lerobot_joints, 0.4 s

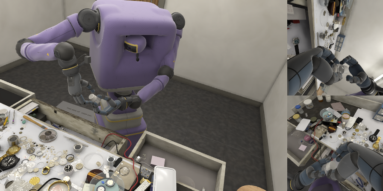R joints 32 66 -17 120 77 -86 87, 437 -315 189, -13 68 -72, 69 -46 -56, 38, tips 17 13 106, 26 67 106, 7 67 106. L joints 42 -14 -66 54 150 -24 30, 430 -281 154, -16 -76 62, -48 62 63, 22, tips 16 -20 105, 26 -57 106, 7 -57 106. Torso joints 353. Camera 1175 -460 720, -73 39 -56, 38 91 14
{"right_j1.pos": 31.5, "right_j2.pos": 65.9, "right_j3.pos": -17.2, "right_j4.pos": 119.8, "right_j5.pos": 77.4, "right_j6.pos": -85.8, "right_j7.pos": 87.5, "right_grip.pos": 46, "right_thumb_x.pos": 16.7, "right_thumb_y.pos": 13.5, "right_thumb_z.pos": 105.9, "right_index_x.pos": 26.3, "right_index_y.pos": 66.7, "right_index_z.pos": 106.4, "right_middle_x.pos": 7.2, "right_middle_y.pos": 66.7, "right_middle_z.pos": 106.4, "left_j1.pos": 42.3, "left_j2.pos": -14.3, "left_j3.pos": -66.1, "left_j4.pos": 54.4, "left_j5.pos": 150.4, "left_j6.pos": -24.5, "left_j7.pos": 29.8, "left_grip.pos": 26, "left_thumb_x.pos": 15.9, "left_thumb_y.pos": -19.6, "left_thumb_z.pos": 105.2, "left_index_x.pos": 26.3, "left_index_y.pos": -57.0, "left_index_z.pos": 105.9, "left_middle_x.pos": 7.2, "left_middle_y.pos": -57.0, "left_middle_z.pos": 105.9, "t1.pos": 353.3}

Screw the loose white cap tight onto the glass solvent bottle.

{"right_j1.pos": 31.1, "right_j2.pos": 65.4, "right_j3.pos": -17.7, "right_j4.pos": 120.5, "right_j5.pos": 76.4, "right_j6.pos": -85.5, "right_j7.pos": 88.4, "right_grip.pos": 46, "right_thumb_x.pos": 16.7, "right_thumb_y.pos": 13.4, "right_thumb_z.pos": 106.3, "right_index_x.pos": 26.3, "right_index_y.pos": 66.8, "right_index_z.pos": 106.4, "right_middle_x.pos": 7.2, "right_middle_y.pos": 66.8, "right_middle_z.pos": 106.4, "left_j1.pos": 42.3, "left_j2.pos": -14.4, "left_j3.pos": -66.1, "left_j4.pos": 54.3, "left_j5.pos": 150.4, "left_j6.pos": -24.5, "left_j7.pos": 29.7, "left_grip.pos": 8, "left_thumb_x.pos": 21.9, "left_thumb_y.pos": -39.6, "left_thumb_z.pos": 99.2, "left_index_x.pos": 26.3, "left_index_y.pos": -43.7, "left_index_z.pos": 100.1, "left_middle_x.pos": 7.2, "left_middle_y.pos": -50.7, "left_middle_z.pos": 104.1, "t1.pos": 353.4}
